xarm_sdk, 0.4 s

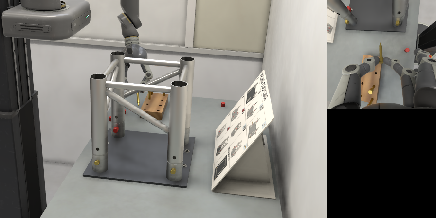R 308 266 124, 22 -46 -86, -98 -9 -20, 9, tips 0 -18 175, 30 95 176, 0 15 177, -30 108 170. Base. Camera 629 -1359 775, -12 91 -41, 99 15 4
arm.set_servo_cartesian([308.3, 265.8, 123.9, -167.0, -28.0, -91.1])
arm.set_gripper_position(51)
arm.move_thumb(0.0, -17.9, 175.1)
arm.move_index(30.3, 94.8, 176.3)
arm.move_middle(0.0, 14.5, 177.2)
arm.move_ring(-30.3, 108.4, 170.0)
base.move(0.0, 0.0, 0.0)

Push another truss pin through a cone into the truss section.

arm.set_servo_cartesian([288.8, 246.2, 125.8, -162.2, -43.0, -102.1])
arm.set_gripper_position(0)
arm.move_thumb(0.0, 2.1, 166.1)
arm.move_index(30.3, 95.0, 176.4)
arm.move_middle(0.0, -14.5, 162.2)
arm.move_ring(-30.3, 109.2, 169.3)
